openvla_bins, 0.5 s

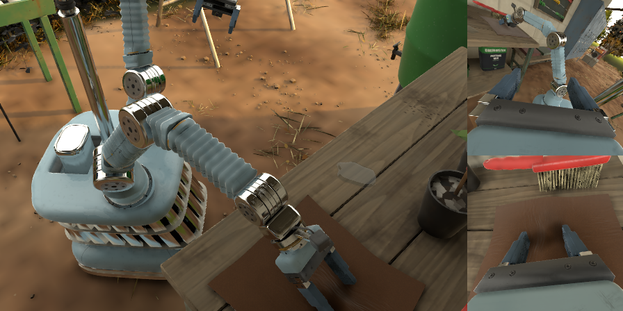R 186 250 723, 62 78 10, -63 57 -53, 67. L -57 -377 1127, -19 83 -52, -96 -27 -9, 94. Camera 1522, 0 -68 -73

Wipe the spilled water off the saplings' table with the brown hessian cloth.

126 127 128 129 127 129 129 128 128 128 128 128 128 255
